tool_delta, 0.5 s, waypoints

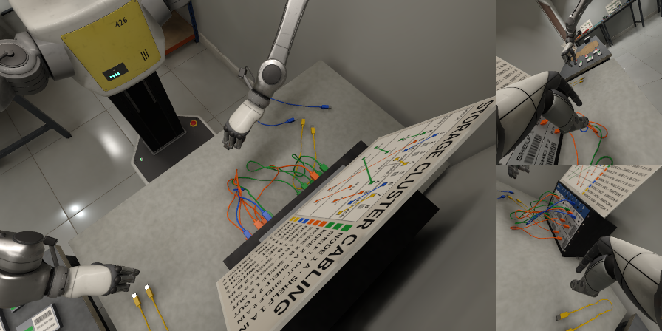R -326 749 -3, 25 97 4, 97 -25 -5, 8, tips 16 34 134, 17 68 135, 7 47 80, -11 43 71. L -53 713 370, -18 97 -17, 56 25 79, 14, tips 15 -29 134, 17 -72 135, 7 -47 80, -11 -43 71. Base. Camera 941, -1 93 38, 100 1 0

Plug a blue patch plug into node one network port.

R501501500500500500501t500500500i500501500m500501500r500500499 L454675515487458475500t500500500i500500500m500500499r500500499 B500500500
